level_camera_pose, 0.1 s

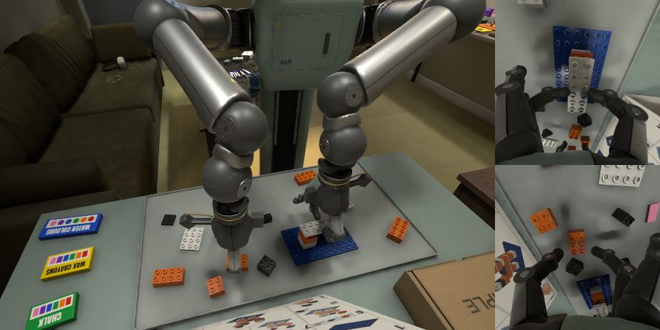R -39 499 295, 0 100 5, -5 -5 100, 43, tips 0 -32 145, 23 102 129, 0 29 146, -23 102 129. L 156 495 358, 0 100 0, 27 0 -96, 24, tips 0 24 129, 23 -82 143, 0 -19 131, -23 -87 141. Base. Camera 560, -2 65 76, 100 3 0
R490625324500600505495495600043t500500500i500500500m500500500r500500500 L539624340500600500527500404024t500500500i500500500m500500500r500500500 B500500500

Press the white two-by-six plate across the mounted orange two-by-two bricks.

R491625324500600505495495600044r500499500 L539624340500600500527500404009t500495498m500506498r500497498
